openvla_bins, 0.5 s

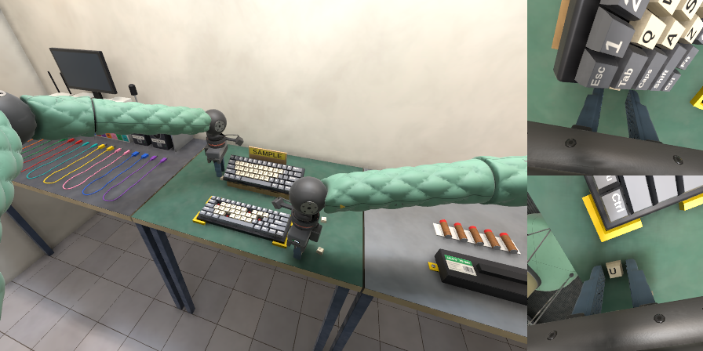R 103 212 656, 0 80 60, 45 -54 71, 28. L -172 -17 920, 0 80 60, -14 59 -79, 28. Camera 578, 0 -80 -60

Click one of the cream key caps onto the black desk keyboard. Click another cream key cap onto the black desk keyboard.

128 129 129 128 128 128 65 130 142 138 128 128 128 65
